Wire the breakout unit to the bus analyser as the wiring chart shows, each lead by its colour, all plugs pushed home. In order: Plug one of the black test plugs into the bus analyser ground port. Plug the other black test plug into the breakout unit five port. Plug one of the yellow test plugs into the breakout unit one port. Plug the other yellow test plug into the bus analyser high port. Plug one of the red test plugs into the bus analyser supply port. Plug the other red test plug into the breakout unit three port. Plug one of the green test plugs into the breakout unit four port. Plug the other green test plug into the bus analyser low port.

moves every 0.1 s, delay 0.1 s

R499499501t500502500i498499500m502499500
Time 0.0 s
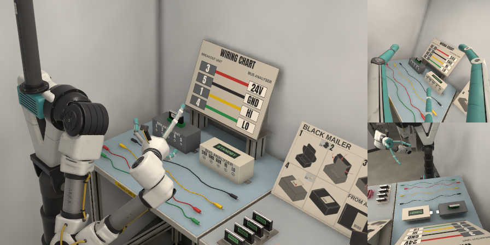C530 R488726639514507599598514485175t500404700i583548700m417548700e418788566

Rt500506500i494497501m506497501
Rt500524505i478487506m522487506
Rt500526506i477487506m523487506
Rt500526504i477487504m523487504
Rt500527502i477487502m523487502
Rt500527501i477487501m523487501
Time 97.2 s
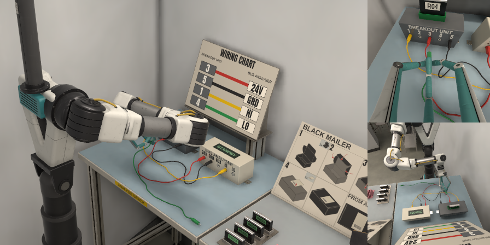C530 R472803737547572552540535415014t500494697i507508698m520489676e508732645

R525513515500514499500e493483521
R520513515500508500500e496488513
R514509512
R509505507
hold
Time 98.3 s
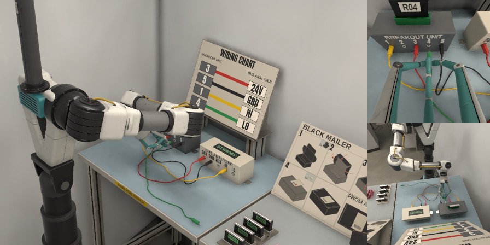C530 R481808743550574546531534411014t500494697i507508699m520489676e507727651

R503499505
R503499505
R503499504
R503499504
hold
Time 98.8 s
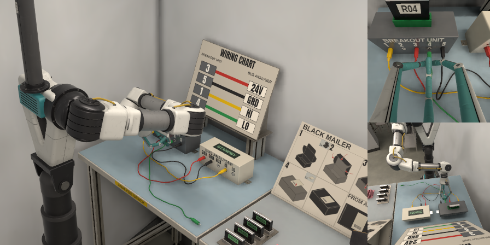C530 R483808745548576544531533411014t500494697i507508698m520489676e507726651

hold
hold
R503498503
R505498506
R507497508
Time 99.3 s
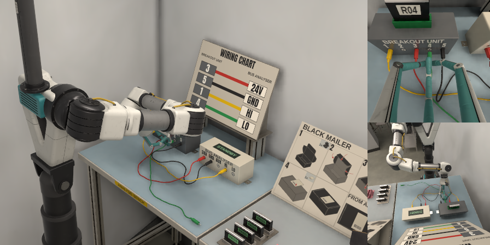C530 R484808746547576544531533411013t500495697i506509698m520489676e507726651

R508498508
R508498508
R509498508t500504499i498489498
R511498508i499488498
R512498509t500501500i500488499
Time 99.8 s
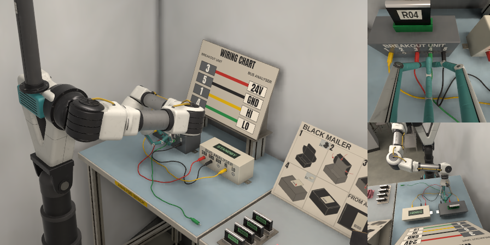C530 R485808748547576544531532411013t500497696i503512698m520489676e507725651

Ri501488499
Rt500502500i499487498
R506499503
R502500499
R499500496
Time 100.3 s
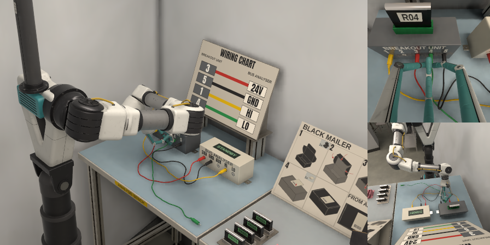C530 R486808749547576544531533411013t500498696i503513698m520489676e507725651

R496500494
R496500495
hold
Rt500506498i495491497
R497499499t500505498
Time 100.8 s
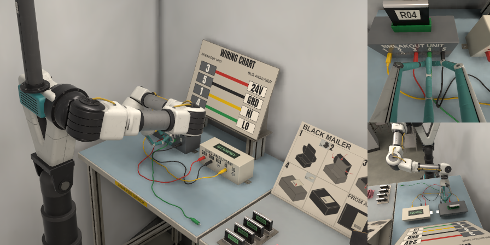C530 R486808747548576544531533411014t500494698i507509698m520489676e507726650

Rt500504499i494492497
Rt500496499i505503500
Rt500497499i504503499
Rt500497499i503503499
Rt500494501i503501500
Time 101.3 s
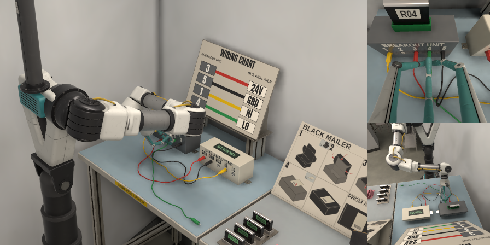C530 R485808747548576544531533411018t500491697i510511698m520489676e507726651

Rt500494502i503498501
Rt500496502i503497502
hold
Rt500500501
hold
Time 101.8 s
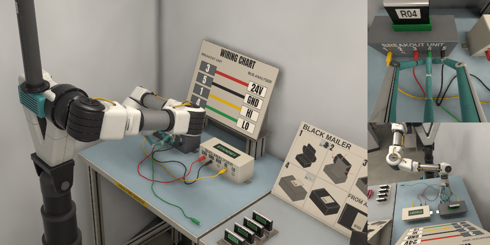C530 R485808747548576544531533411023t500485699i513508699m520489676e507726651

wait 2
R497493498
R496486495500502500500
R495477486500505500500
R496474475500510500500
R498477461500517499500e505492496
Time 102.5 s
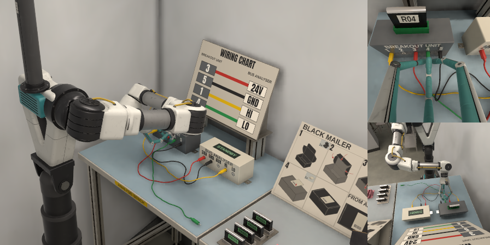C530 R484802743550576542526533409023t500485699i513508699m520489676e508724650

R502484449500524499500e504484501
R505492440500530499500e503471508
R507496435500533499500e501464512
R508498433499534499500e499459514
R509499432499535499500e499458512
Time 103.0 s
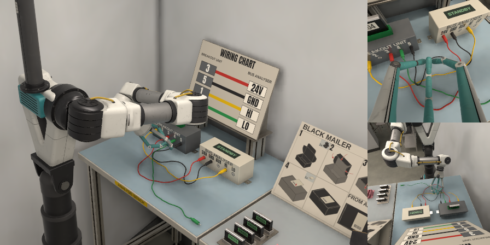C530 R488798713564575516483534407023t500485699i513508699m520489676e510712652

R510500432499535499500e499464508
R511502432499535499500e501471502
R512504432499535499500e506482493
R512506432499535499500e508489488
R512507431498535499500e516499476
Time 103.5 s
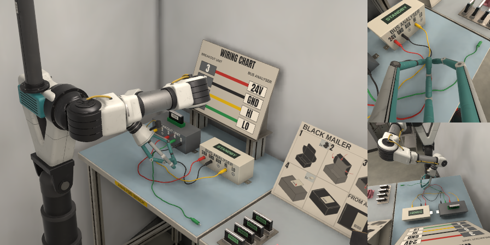C530 R494800681564575483440534427023t500485699i513508699m520489676e511700652

R512508432498535499500
R513509432499534499500
R514511435499532499500
R515514441499526500500
R515517451499520500500
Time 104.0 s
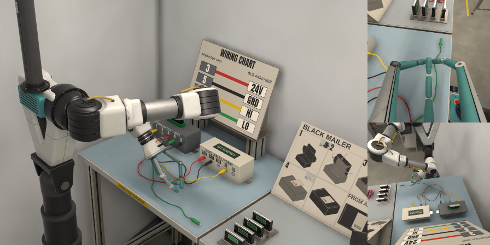C530 R500804654551574456415534459023t500485699i513508699m520489676e520705635

R512517465499513500500
R509515478
R504509490
hold
hold
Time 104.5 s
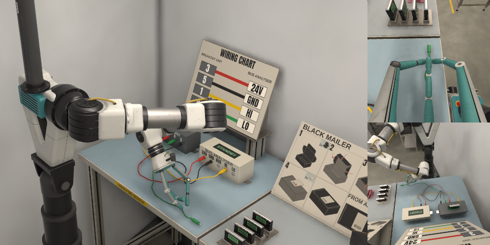C530 R504810643546574450411534469023t500485699i513508699m520489676e523709626

R499499500
hold
R500499499
R502501496
R506503492500501500500
R512508486
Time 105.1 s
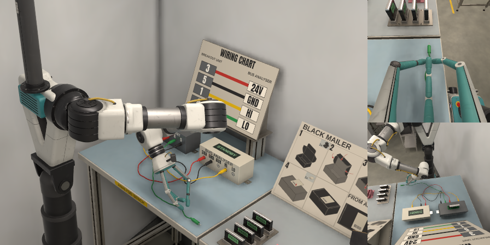C530 R505811642546574450411534469023t500485699i513508699m520489676e523709625

R516511483e505499481
R515513483e504499484
R511512487e503501487
R506509492
R503507496
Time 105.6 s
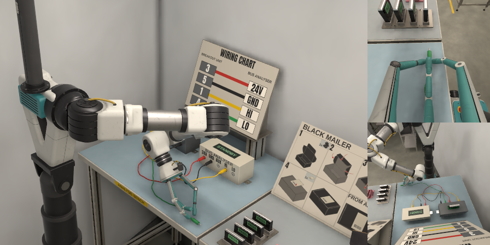C530 R511816636545574450411534469023t500485699i513508699m520489676e525709619

hold
hold
hold
hold
Rt500510497i492495497
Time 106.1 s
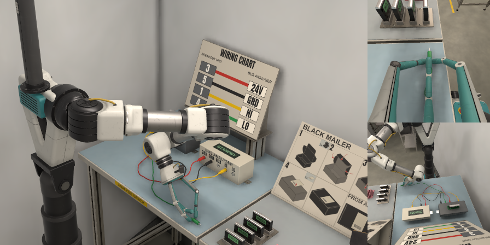C530 R511817636545574450411534469023t500485699i513508699m520489676e525710619

hold
Rt500510497i492495497
Rt500510496i492495496
hold
Rt500508497i493493497
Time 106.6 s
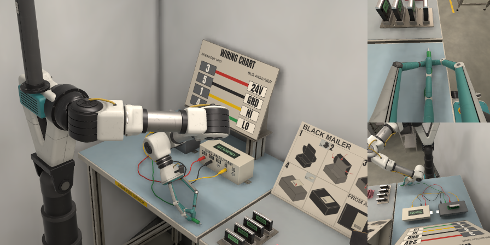C530 R511817636545574450411534469013t500495696i508507697m520489676e525710619

Rt500506498
hold
hold
R498491500
R498483500
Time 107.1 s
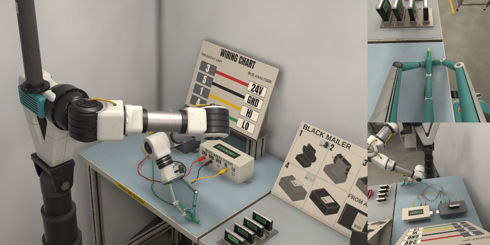C530 R511817636545574450411534469013t500495696i508507698m520489676e525709619

R499476500
R499476500
R499482500
R499490500500501499500
hold
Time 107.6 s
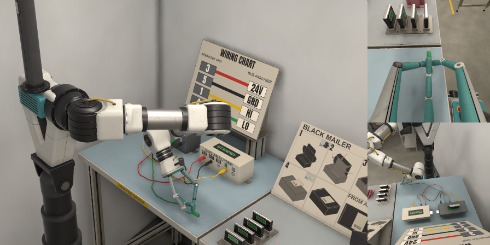C530 R511809636545574450411534470013t500495696i508507698m520489676e526705616

R498499500
hold
hold
hold
R500497502500497500500
R502496506500492500500
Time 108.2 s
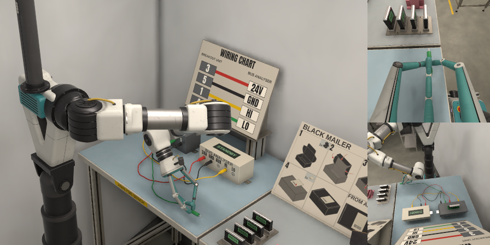C530 R511809636546574450411534469013t500495696i508507698m520489676e526705617

R505492512500485501500
R508490517500479501500
R511487521501473501500e499478504
R512486524501469501500
R514484525501467501500
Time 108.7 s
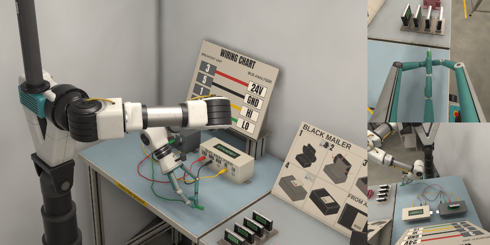C530 R516805644558575467425533443013t500495696i508507698m520489676e526698619

R514485526501467501500
R515487525501467501500e503482477
R515491525500466501500e504488469
R516495524500466501500e505497457
R517499525500466501500e504504450
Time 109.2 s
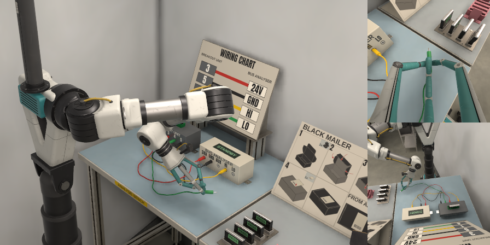C530 R524801658565576499462532413013t500495696i508507698m520489676e527690610

R517502525501467501500e503509443
R517504525501466501500e501513439
R518504525501467501500e498512439
R519506525500468500500e495514444
R520509525500473500500e495515457
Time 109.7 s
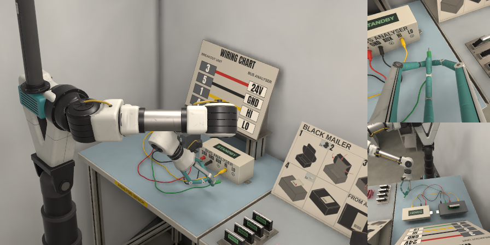C530 R530803669558577527502532405013t500495696i508507698m520489676e527695587

R520512524500479500500
R519514522501487501500
R516513519501493501500
R511508513
R506504508500499500500
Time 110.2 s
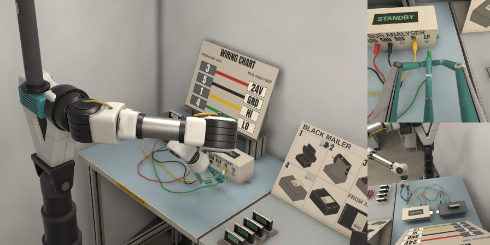C530 R539808681549577541525532409013t500495696i508507698m520489676e527698584

hold
R500500502
hold
hold
R499498500
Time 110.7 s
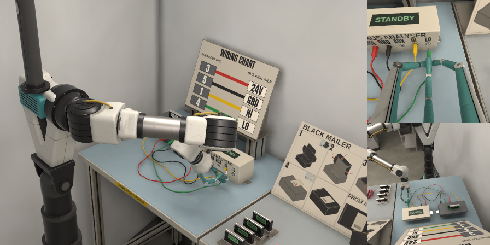C530 R540809682549577541526532409013t500495696i508507698m520489676e527698585

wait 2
R500498501
R501497502500499500500
R502496504
R503496504
R503497504
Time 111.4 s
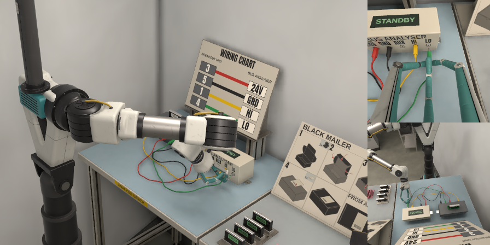C530 R541808683548577541526532409013t500495696i508507698m520489676e527698585

R503498504
R503499504
R503499504
hold
hold
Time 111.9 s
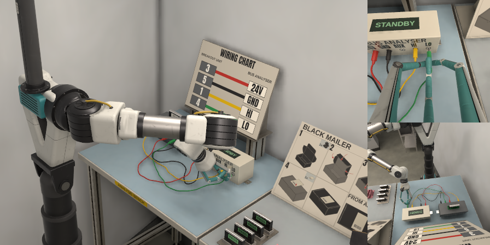C530 R542808684548577541526532409013t500495696i508507698m520489676e527698586

R499498501500500500500
hold
hold
R502498503e500497503
R505498506
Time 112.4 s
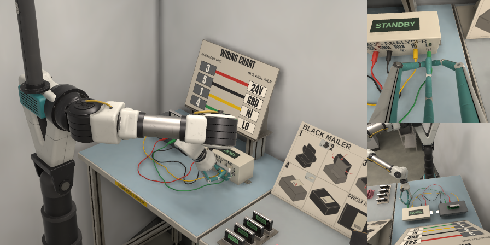C530 R543808684548578541526532409013t500495696i508508698m520489676e527697586

R507497508
R508497508
R508498507t500504499
R510497508t500501500i495489497
R511497509i495487496
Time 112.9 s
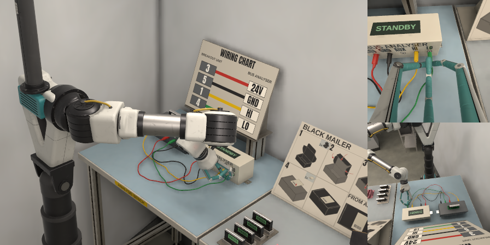C530 R544808686548578541526532409013t500499695i507511698m520489676e528696588

R512497510t500499501
R510497508500500499500
hold
R507498503
R503498500
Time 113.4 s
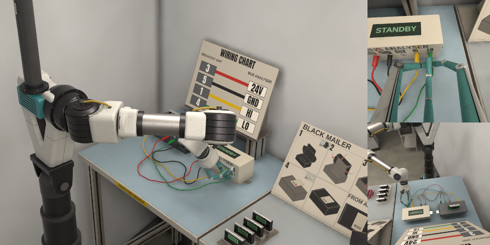C530 R545808687547579540526531409012t500499694i507512698m520489676e528696589

R500499497
R497499495
R497499496
R497499498
Ri495495498
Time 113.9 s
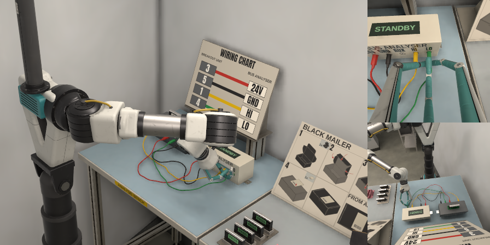C530 R544808686548578541526531409012t500494697i508505697m520489676e528697587

hold
Rt500503499i495497498
Rt500495500i504502499
Rt500496499
hold
Rt500497501i505503501
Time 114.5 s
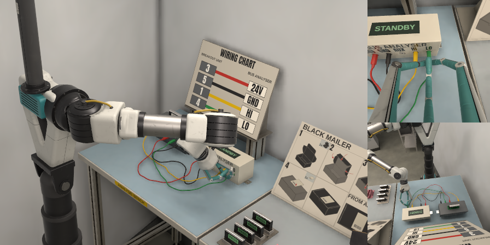C530 R544808686548578541526531409017t500491696i511506696m520489676e528697587

Rt500496502i502501502
Ri500500501
Rt500497502i498499501
Ri500500501
Ri500500502
Rt500499500i501500501
Ri500500501
hold
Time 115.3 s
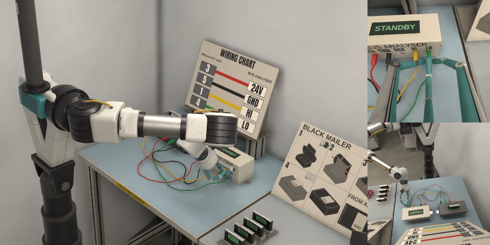C530 R544808686548578541526531409023t500484699i513508700m520489676e528697587

hold
R497492499e500494497
R494484498
R486472499
R477464501500499499500
R465457508501498499500e499481498
R456455515501498499500
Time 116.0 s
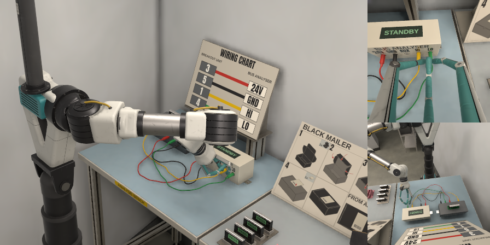C530 R538797686548577542528532409023t500484699i513508700m520489676e527692585

R448456521502498498500
R444463524501498498500e501488533
R445469524501497498500e500488538
R450474522501497498500
R460480517
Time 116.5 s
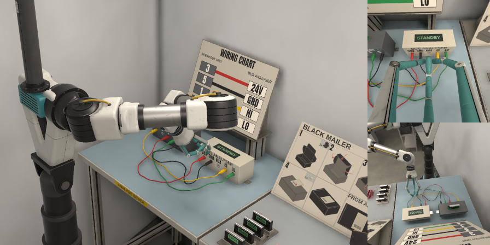C530 R517782694548575545531533411023t500484699i513508700m520489676e527685599

R472487511501499499500
R484493506
hold
hold
hold
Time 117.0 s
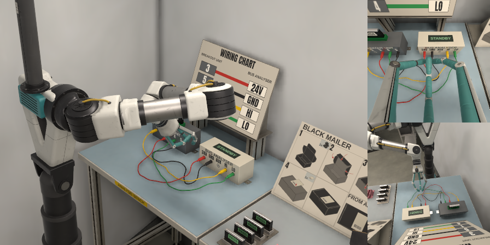C530 R508778698549574546533534412023t500484699i513508700m520489676e527684606

R498496500t500498501i502501500m465520524
R498492499t500492500i507504500m462522522
R496484498t500487500i512507500m462522516
R495478497t500484500i514508500m478513503
R494473497t500483500i515509500m482510501e498483489
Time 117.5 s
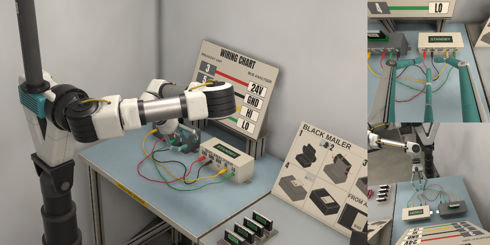C530 R507772698549574546533534412050t500468700i527516700m473515699e527682604

R494471496t500483500i515509500m484509500e497482488
R494471497t500483500i515509500m485509500e497482488
R494473497t500484500i515509500m485509500e497485489
R495478498t500484500i515508500m485509500
R496484498t500485500i514507500m486508500
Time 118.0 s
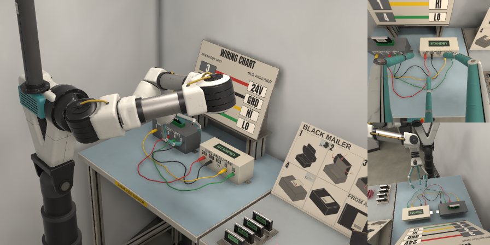C530 R506761696549574546533534412106t500440700i551530700m449530699e525675601

hold
Rt500496500
hold
hold
hold
